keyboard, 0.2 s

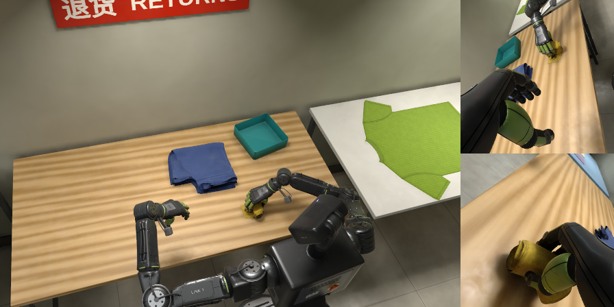R 244 1635 1037, -6 100 -2, -94 -7 -33, 26, tips 15 28 124, 21 68 125, 4 70 125, -12 64 122, -28 66 109. L -99 1411 817, 6 100 6, -74 9 -67, 59, tips 15 -10 125, 21 -84 125, 4 -84 125, -13 -85 121, -28 -87 110. Base. Camera 1673, 6 77 64, 100 -8 0

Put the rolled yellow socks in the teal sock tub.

R> r1 s1 x2
